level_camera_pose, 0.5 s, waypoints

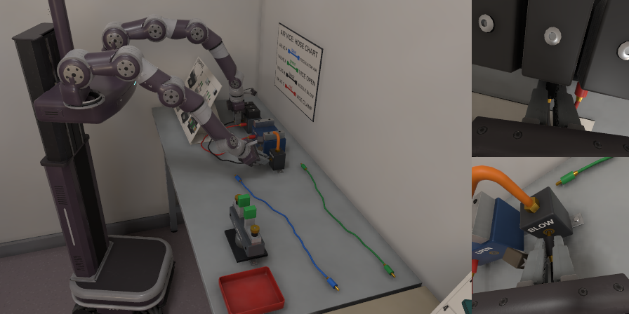R 127 847 1353, 67 59 45, 27 37 -89, 13. L 19 850 1705, 3 98 19, 29 17 -94, 14. Base. Camera 897, 1 53 85, 100 -2 0
R532712588567559545527537411013 L505712676503598519529517406014 B500500500

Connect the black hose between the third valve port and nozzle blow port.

R533712589568558545527537411000 L506712677504598520531517406000
